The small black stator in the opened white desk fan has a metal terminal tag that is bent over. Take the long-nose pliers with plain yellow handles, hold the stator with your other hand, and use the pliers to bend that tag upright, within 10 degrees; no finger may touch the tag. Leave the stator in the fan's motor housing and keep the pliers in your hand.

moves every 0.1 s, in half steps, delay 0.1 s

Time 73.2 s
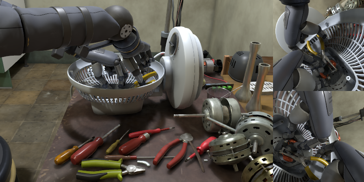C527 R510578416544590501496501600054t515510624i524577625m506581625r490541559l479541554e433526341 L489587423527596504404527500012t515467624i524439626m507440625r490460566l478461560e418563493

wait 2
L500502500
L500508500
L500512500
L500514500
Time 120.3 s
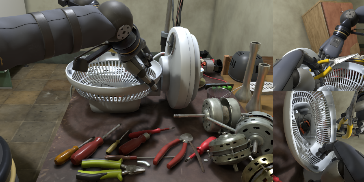C527 R512571399560579509472510596060t515510624i524584625m507584625r490540566l478539560e429530326 L491558425522578441428554544007t514464624i523443625m507441626r490457556l478458551e411510518

L514512503530510485500
L515512500530512485500
L515512500530512483500
L516512502530510483500
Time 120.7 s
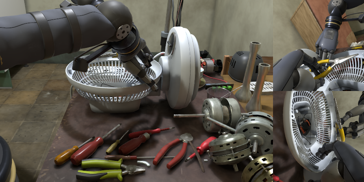C527 R512570399561579509472510596060t515510624i524584625m507584625r490540566l478539560e429530325 L495562426528586458439550561007t514464624i523443625m507442626r490457556l478458551e414500511

L514514503530510483500
L516514502530510483500t503482493m499510495
L515516500530510483500
L515516500530510483500
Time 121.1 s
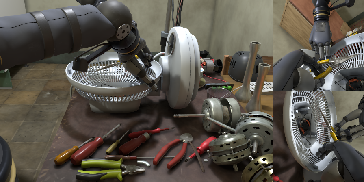C527 R512570399561579509472510596060t515510624i524584625m507584625r490540566l478539560e429530325 L499565427536590475450542576007t514464624i523443625m506442626r490457556l478458551e417496504

L514516503530510483500
L514516503529510486500
L513518501529512486500
L515518500530512483500
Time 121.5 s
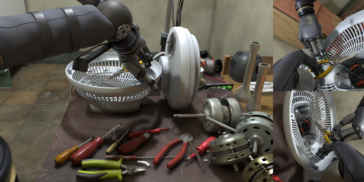C527 R512570399561579509472510596060t515510624i524584625m507584625r490540566l478539560e429530325 L502569428545589491461529587007t515464624i523443625m506442626r490457556l478458551e419492497

L513518501528510484500
L512514502522508486500
L507510501518506490500
L504508500511504495500
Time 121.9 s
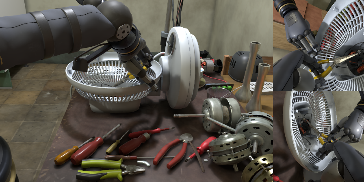C527 R512570399561579509472510596060t515510624i524584625m507584625r490540566l478539560e429530325 L505572429554584503469517593007t515464624i523443625m506442626r490457556l478458551e421492492

L502502499
hold
hold
hold
Lt504482494
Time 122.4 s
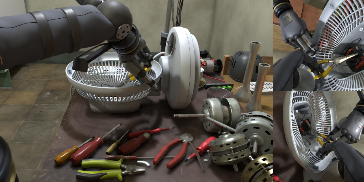C527 R512570399561579509472510596060t515510624i524584625m507584625r490540566l478539560e429530325 L506573429555584504470515594007t515464624i523443625m506442626r490457556l478458551e421492491

hold
L498498501
hold
hold
L499498498
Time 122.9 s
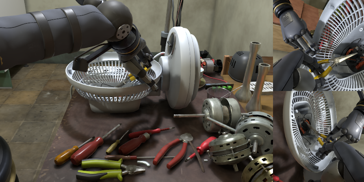C527 R512570399561579509472510596060t515510624i524584625m507584625r490540566l478539560e429530325 L506572429555584504470515594007t515464624i524443625m506442626r490457556l478458551e421492491

L500500500499500498500
L496504506490498498500
L496510515484498498500
L494512522481496497500
L493512520481494497500
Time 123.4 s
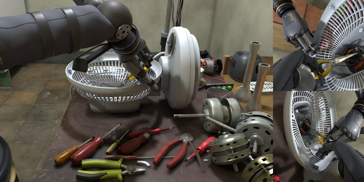C527 R512570399561579509472510596060t515510624i524584625m507584625r490540566l478539560e429530325 L505574431556583498469523592007t515464624i524443625m506442626r490457556l478458551e420500502

L492512517486490497500e485572561
L494510516490490498500e485564548
L496508510493494499500e491538525
Le497512508
